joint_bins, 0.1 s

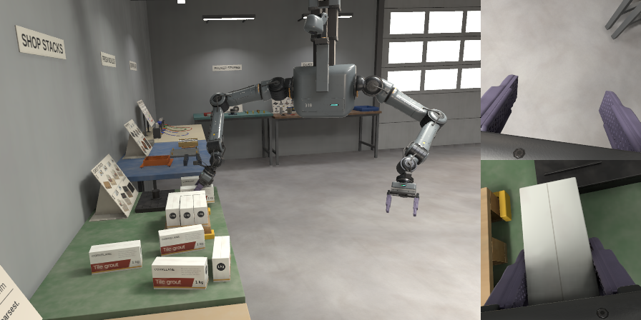R joints 39 80 -90 92 -25 -46 -24, 343 -651 89, 26 -57 -78, -91 -41 0, 62. L joints 5 61 -36 101 -21 -27 -111, 490 369 110, 60 -12 -79, -20 -98 0, 94. Torso joints 522. Base. Camera 2085 186 688, -93 -30 -22, -30 95 -4

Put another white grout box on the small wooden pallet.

135 128 136 129 112 128 132 134 128 128 128 128 128 128 128 255 128 128 128 128
